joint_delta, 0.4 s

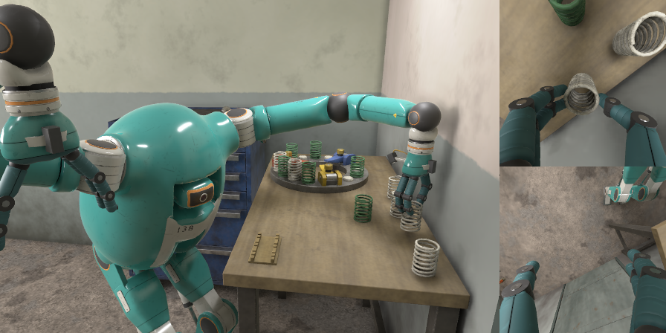R joints 109 120 -44 113 124 -115 -58, 328 -418 1069, 0 0 -100, 0 100 0, 126, tips 0 -75 146, 12 74 147, -12 74 147. L joints 114 76 -77 78 -81 92 103, 599 339 886, 0 0 -100, 28 96 0, 40, tips 0 28 144, 12 -30 146, -12 -29 146. Torso joints 352. Base. Camera 822 -599 1287, -60 73 -31, 78 63 -2

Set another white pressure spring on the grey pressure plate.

R500500500501500500500500 L531623544590535579318485t500478493i500521495m500519495 B500500500
